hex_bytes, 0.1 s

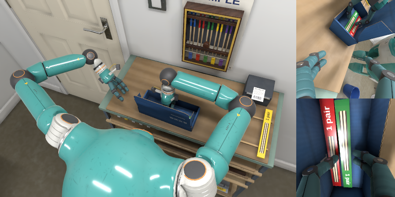R 6 967 569, -3 100 -7, 41 8 91, 35, tips 0 -26 145, 12 25 146, -12 26 146. L -209 923 645, 57 67 -47, 0 -57 -82, 97, tips 0 58 145, 12 -56 147, -12 -56 147. Base. Camera 1855, -8 83 55, 100 9 0

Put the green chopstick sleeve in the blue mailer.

7FD8067AD800800800BEB8008378018007CF7F88007D37F38008008008008008003A7800800800800800800800800800800800800
